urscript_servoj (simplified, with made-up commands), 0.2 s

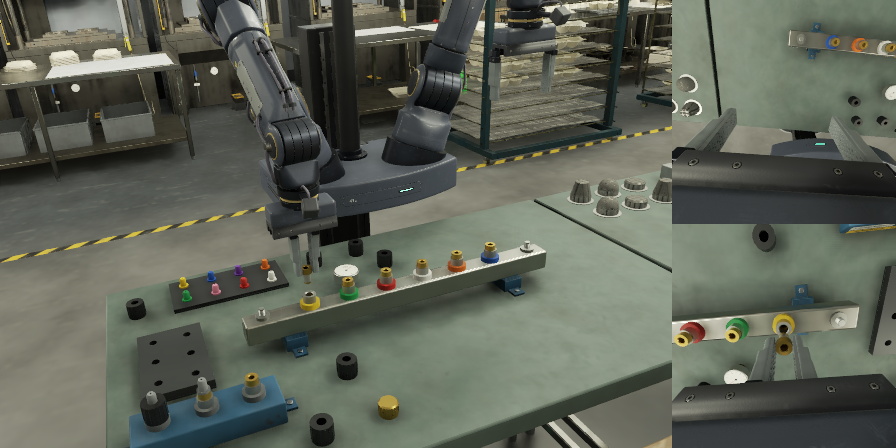R joints 9 35 0 93 -26 51 8, 496 -294 965, 0 0 -100, -1 -100 0, 19. L joints -12 7 4 97 -20 82 19, 394 207 1186, 0 0 -100, 0 -100 0, 110. Torso joints 585. Base. Camera 1341 -522 1437, -86 29 -41, 35 93 -7
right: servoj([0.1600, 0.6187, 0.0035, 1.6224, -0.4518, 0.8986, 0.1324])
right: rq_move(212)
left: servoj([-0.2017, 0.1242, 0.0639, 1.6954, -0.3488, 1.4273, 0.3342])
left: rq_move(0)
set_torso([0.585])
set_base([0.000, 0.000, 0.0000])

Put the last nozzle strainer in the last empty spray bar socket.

right: servoj([0.1661, 0.6510, -0.0050, 1.6286, -0.4608, 0.8582, 0.1393])
right: rq_move(230)
set_base([0.000, 0.000, 0.0001])
